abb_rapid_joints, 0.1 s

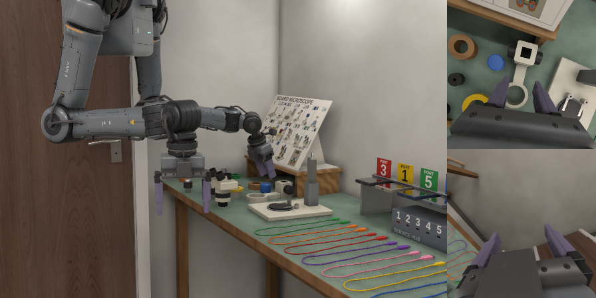R joints -21 -3 20 122 21 -102 35, 269 -380 195, 0 0 -100, -96 -27 0, 94. L joints -6 9 22 88 -14 -66 -148, 427 473 101, 28 19 -94, 61 -79 2, 49. Torso joints 649. Base. Camera 505 -1591 528, -12 98 -16, 99 12 0
T_ROB_R: MoveAbsJ [-21.5,-3.5,19.8,122.0,20.7,-101.5,34.6], vmax, fine, tool0;
T_ROB_R: g_MoveTo 94.0;
T_ROB_L: MoveAbsJ [-5.8,9.2,21.9,87.6,-13.6,-65.9,-148.1], vmax, fine, tool0;
T_ROB_L: g_MoveTo 49.4;
Set_torso [649.5];
Set_base [0.0,0.0,0.0];

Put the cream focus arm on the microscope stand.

T_ROB_R: MoveAbsJ [-21.5,-3.5,19.8,121.9,20.7,-101.4,34.5], vmax, fine, tool0;
T_ROB_L: MoveAbsJ [-6.8,11.9,19.5,86.1,-15.1,-62.6,-146.6], vmax, fine, tool0;
Set_base [0.1,0.0,0.0];
